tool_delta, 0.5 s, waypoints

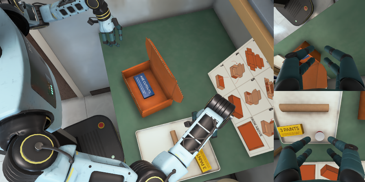R 225 803 216, 0 100 0, -25 0 97, 42, tips 19 -29 131, 19 29 131, -19 28 131, -19 -29 131. L -129 745 612, 22 96 -16, 29 9 95, 24, tips 19 20 131, 19 -20 131, -19 -20 131, -19 20 131. Base. Camera 901, -4 90 43, 100 4 0

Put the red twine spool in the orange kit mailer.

R498501574500500500501t500500500i500500500m500500500r500500500 L500500500500500500501t500500500i500500500m500500500r500500500 B500500500
